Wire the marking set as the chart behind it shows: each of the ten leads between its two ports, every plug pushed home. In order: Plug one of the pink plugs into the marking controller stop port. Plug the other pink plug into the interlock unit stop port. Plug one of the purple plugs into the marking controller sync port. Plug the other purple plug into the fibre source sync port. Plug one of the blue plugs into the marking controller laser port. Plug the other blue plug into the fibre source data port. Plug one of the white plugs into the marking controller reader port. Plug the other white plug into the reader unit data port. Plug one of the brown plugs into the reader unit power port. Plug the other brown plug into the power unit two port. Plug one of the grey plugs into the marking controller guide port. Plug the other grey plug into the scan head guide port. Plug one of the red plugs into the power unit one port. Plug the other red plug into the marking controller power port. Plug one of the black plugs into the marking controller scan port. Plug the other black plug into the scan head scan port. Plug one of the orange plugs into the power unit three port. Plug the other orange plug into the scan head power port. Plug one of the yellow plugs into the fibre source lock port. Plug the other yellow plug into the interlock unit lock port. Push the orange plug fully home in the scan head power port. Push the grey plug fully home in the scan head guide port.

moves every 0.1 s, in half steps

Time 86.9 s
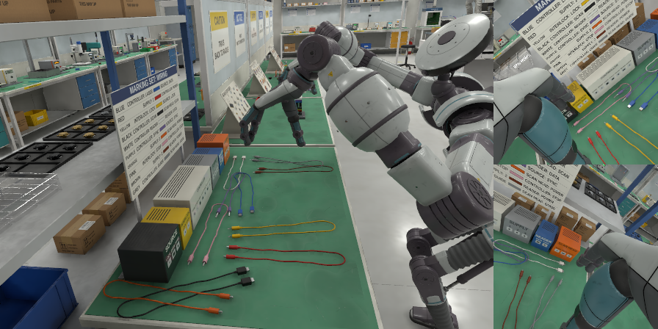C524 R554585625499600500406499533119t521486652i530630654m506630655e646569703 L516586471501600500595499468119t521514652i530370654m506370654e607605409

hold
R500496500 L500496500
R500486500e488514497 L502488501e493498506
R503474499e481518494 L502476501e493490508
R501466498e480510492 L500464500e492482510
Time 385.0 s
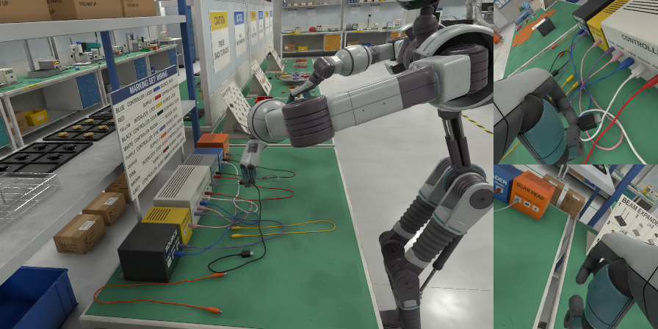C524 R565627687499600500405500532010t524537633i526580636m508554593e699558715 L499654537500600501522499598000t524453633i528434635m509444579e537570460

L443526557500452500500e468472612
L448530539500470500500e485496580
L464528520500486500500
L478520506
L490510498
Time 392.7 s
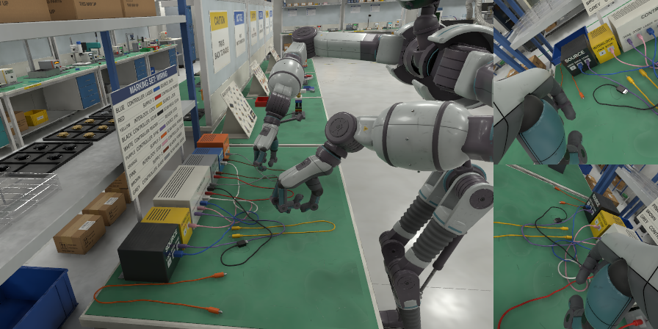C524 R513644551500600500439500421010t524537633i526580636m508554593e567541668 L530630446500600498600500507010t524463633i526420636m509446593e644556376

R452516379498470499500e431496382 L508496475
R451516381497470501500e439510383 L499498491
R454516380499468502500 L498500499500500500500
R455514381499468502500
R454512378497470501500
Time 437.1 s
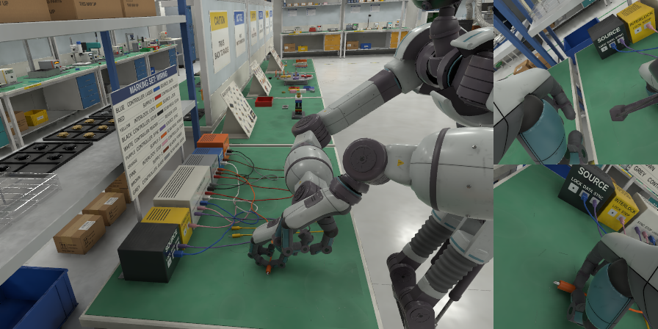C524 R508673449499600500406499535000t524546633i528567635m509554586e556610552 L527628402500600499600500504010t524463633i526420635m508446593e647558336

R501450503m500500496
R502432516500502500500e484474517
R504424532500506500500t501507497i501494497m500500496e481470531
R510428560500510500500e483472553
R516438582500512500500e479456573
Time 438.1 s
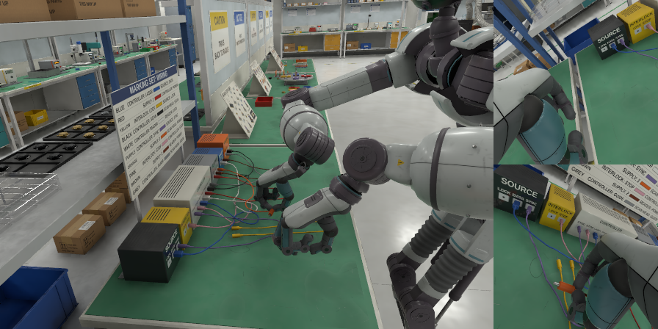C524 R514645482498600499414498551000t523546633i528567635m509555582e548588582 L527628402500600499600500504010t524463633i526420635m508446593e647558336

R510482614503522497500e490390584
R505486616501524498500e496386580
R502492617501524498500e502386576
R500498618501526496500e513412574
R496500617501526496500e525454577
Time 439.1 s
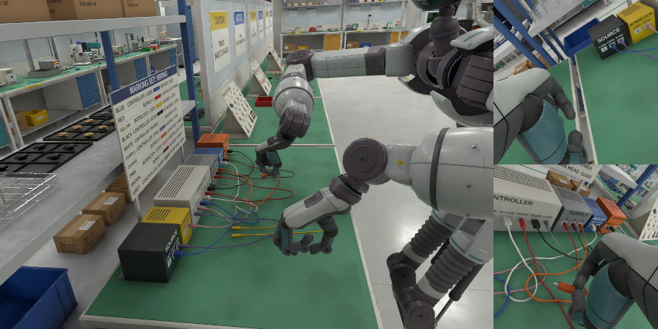C524 R514644542499600501444499583000t523546633i528567635m509555584e558560625 L527628402500600499600500504010t524463633i526420635m508446593e647558336

R493510614500528500500e548498569
R493512614500528500500e550500568
R491510613502526501500e551498561
R493510614503526499500e550498557
R493510614503526499500e551500555
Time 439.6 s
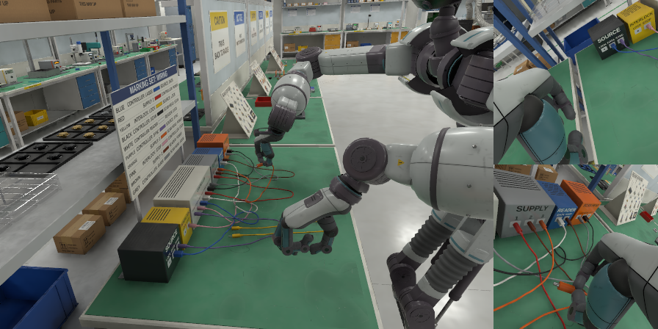C524 R512646572499600501466499594000t523546633i528567635m509555584e572560642 L527628402500600499600500504010t524463633i526420635m508446593e647558336

R493510614500526500500e552500553
R493510614500526500500e551498549
R493510614502528501500e547498543
R493508614502528501500e545498538
R493510614502526501500e544498535
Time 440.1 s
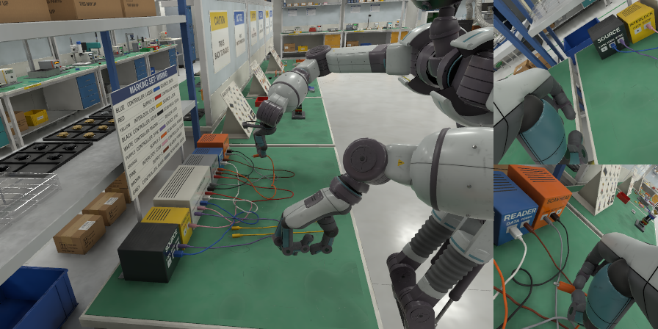C524 R510649598500600501488499599000t523546633i528567635m509555584e585560654 L527628402500600499600500504010t524463633i526420635m508446593e647558336

R491508613502526501500e541498532
R493510614500526500500e539500526
R493512614500526500500e534502522
R491508613502526501500e532500522
R492512611502526501500e526502517
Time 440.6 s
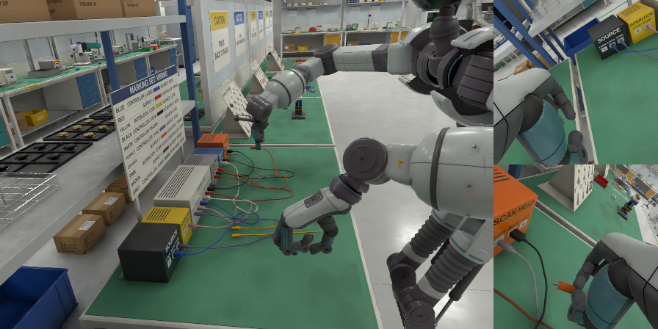C524 R508651628500600500511500599000t523546633i528567635m509555584e594560661 L527628402500600499600500504010t524463633i526420635m508446593e647558336

R488512610497526501500e523504513
R483516601493524501500e516504509
R478530577487516501500
R471536551480510503500
R472530526481504505500e504526500
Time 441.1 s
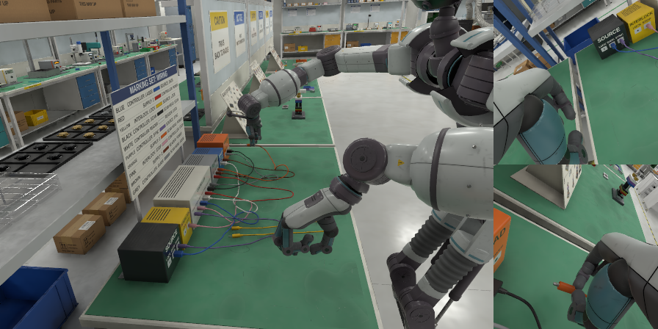C524 R503658653500600491531509595000t523546633i528567635m509555584e598562663 L527628402500600499600500504010t524463633i526420635m508446593e647558336

R479518509485502505500
R491510501
hold
hold
hold
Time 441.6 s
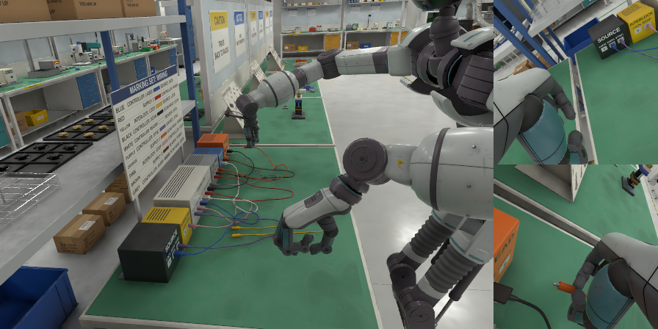C524 R500660654497599484532516594000t523546633i528567635m509555584e598565663 L527628402500600499600500504010t524463633i526420635m508446593e647558336

R491502501
R481504503499500502500
R467508506
R458508509499502504500
R458508509
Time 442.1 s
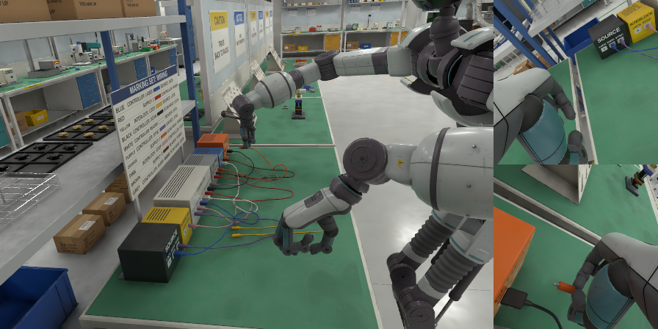C524 R494661655496598483532517593000t523546633i528567635m509555584e594566660 L527628402500600499600500504010t524463633i526420635m508446593e647558336

R467508508501502503500
R477506504
R486504503501502503500
R493500501
hold
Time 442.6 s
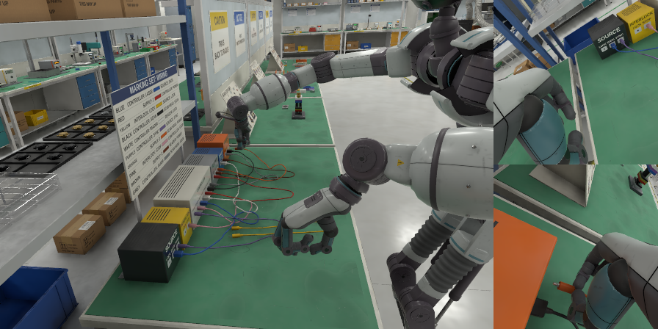C524 R488663657494598484533517593000t523546633i528567635m509555584e590568657 L527628402500600499600500504010t524463633i526420635m508446593e647558336

hold
hold
R496500500
R488502502
R481502503e483496489
R477502504
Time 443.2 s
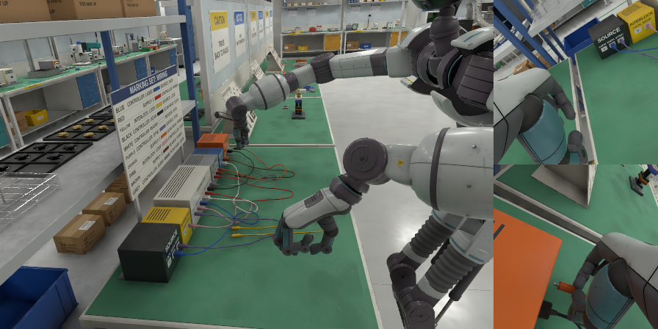C524 R487663657494598484533517593000t523546633i528567635m509555584e588568656 L527628402500600499600500504010t524463633i526420635m508446593e647558336

R474500505
R475500503
R481500503
R488500502
hold
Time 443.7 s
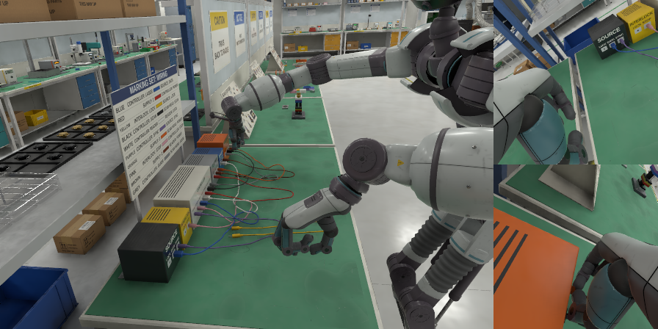C524 R481663658494598484533517593000t523546633i528567635m509555584e584569652 L527628402500600499600500504010t524463633i526420635m508446593e647558336

hold
Rt502505498i501495497m500500499
Ri501494497m500500498
R496500500t502506498m500500497
R491500501t502507497m500500499
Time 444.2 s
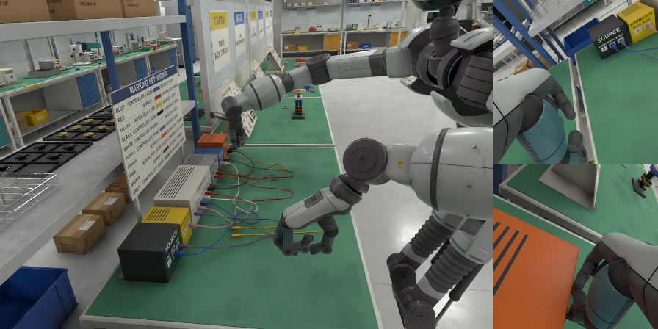C524 R481663658494598484533517593000t523547633i528566635m509555583e584569652 L527628402500600499600500504010t524463633i526420635m508446593e647558336

R484500502i502493496
R479500504i502492496
R477498504t504508496i502491495
R478498500
hold
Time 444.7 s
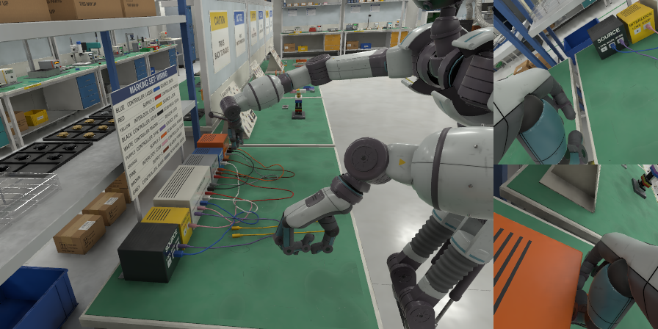C524 R480663659494599484533517593000t520548633i528567636m509555582e582569651 L528628402500600499600500503010t524463633i526420635m508446593e646558336

Rt505509496i501490494m500500499
hold
Rt506510495i502489493m500501498
Ri503488493
Rt507510495i503487493m500500501
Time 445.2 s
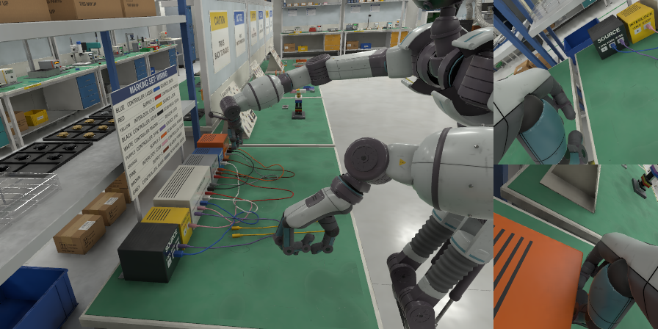C524 R480663659494599484533517593000t519548633i528568636m509556580e582569651 L528628402500600499600500504010t524463633i526420635m508446593e647558336

Rt507511494i502486492m500499502
R480500496500498500500m500499503
R480500496t509512493
Rt510513493i501485491
R484500498
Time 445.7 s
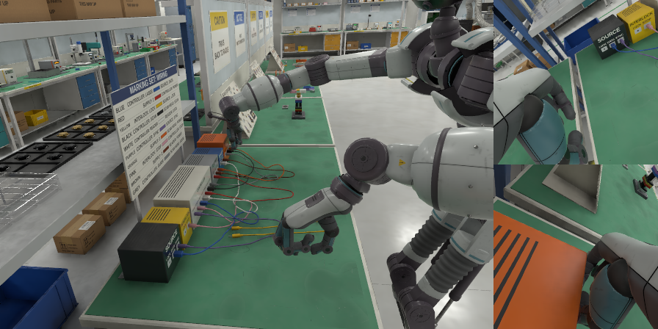C524 R478663659494599484533517593000t515548633i528567636m509555583e581570650 L527628401500600499600500504010t524463633i526420635m508446593e647558336

R484500498
Rt511515492i504484490
hold
Rt511516491i504483489
hold
R486502498i504482488m500500499
R483502500t511517490
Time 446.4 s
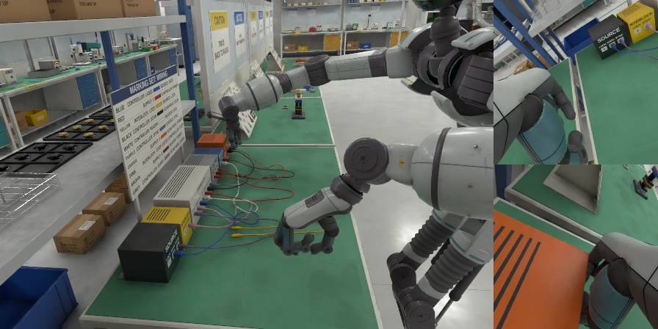C524 R478663659494599484533517593000t515548633i527567636m509555583e581570649 L527628402500600499600500504010t524463633i526420635m508446593e647558336

hold
R483500500t511518490i504481487m500500499
hold
Rt512519489i505480486
hold
R492500499t512520488i504479485m500500499
R501500496
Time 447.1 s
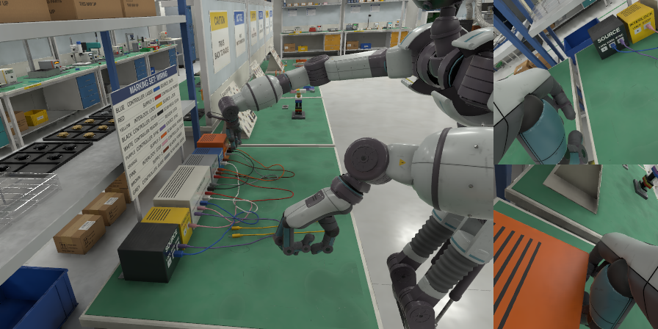C524 R478663659494599484533517593000t515548632i527567636m509555581e581570650 L527628401500600499600500504010t524463633i526420635m508446593e647558336

R501502496i505478484m500501499
Rt512521487
hold
Rt512522486i505477483m500500499
Rt509517490i504482488 L499502504500498500500
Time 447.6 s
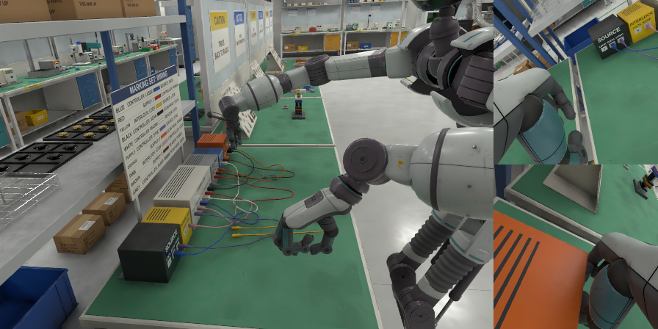C524 R478663659494598484533517593000t516548632i528567636m509556580e581570650 L527628401500600499600500504010t524463633i526420635m508446593e647558336

Rt503506497i501493496 L488506523500490500500
Rt500499500i501500500m500500501 L479514547500480500500
Ri500501500m500500501 L468522573500470500500
R499502497t500499500i500501500 L461528590500464500500
R501498498i500501500 L459530598500460500500
